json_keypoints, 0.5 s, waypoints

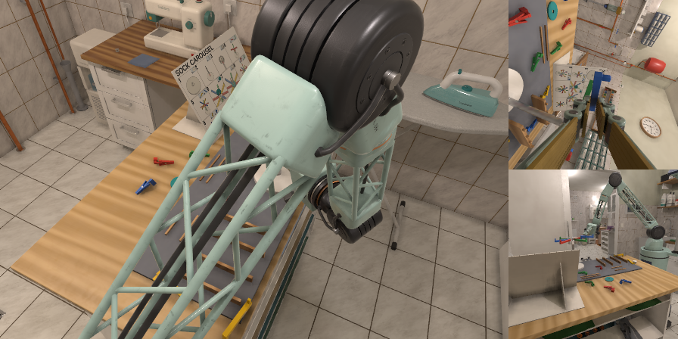R 792 -127 1106, 71 69 -11, -8 23 97, 13. Base. Camera 70 -247 1726, 68 15 -72, 24 -97 3
{"arm": {"points": [706.8, -210.3, 1118.4, 793.4, -130.7, 1089.7, 790.8, -123.1, 1121.4]}, "base": [0.0, 0.0, 0.000]}

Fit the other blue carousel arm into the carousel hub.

{"arm": {"points": [718.9, -220.1, 1113.0, 818.8, -154.1, 1100.1, 819.4, -154.1, 1120.1]}, "base": [0.0, 0.1, 0.000]}
